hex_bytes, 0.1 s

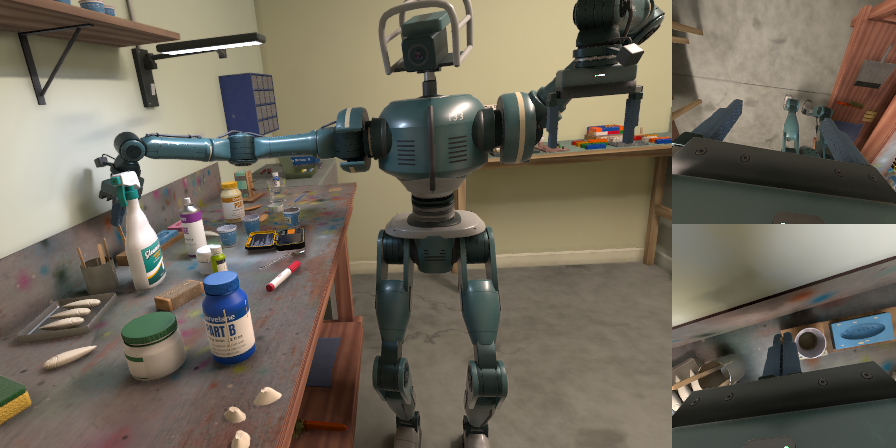R -610 267 1081, -42 90 7, 17 0 99, 1. L 440 122 766, 0 100 0, -98 0 21, 110. Base. Camera 392, -3 29 96, 100 10 0

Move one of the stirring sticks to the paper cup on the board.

7C38047F28088BA806FD6800800800800800800000800800800
